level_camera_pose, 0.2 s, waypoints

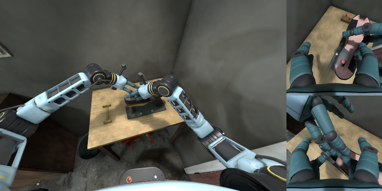R -41 395 369, -61 66 45, 59 -1 81, 112, tips 19 -66 131, 19 66 131, -19 11 130, -19 -13 130. L -72 388 421, 54 70 46, 66 -1 -75, 112, tips 19 66 131, 19 -66 131, -19 -66 131, -19 68 130. Base. Head -5 49. Camera 598, 0 75 66, 100 0 0
R490599342439566545559499581112t500500500i500500500m500500500r500500500 L482597355554570546566499425112t500500500i500500500m500500500r500500500 B500500500 E500500

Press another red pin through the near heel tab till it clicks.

R490599342439566545559499581111t500500501m500496498r500505498 L481600356553571547566499425112m500499500r500498501
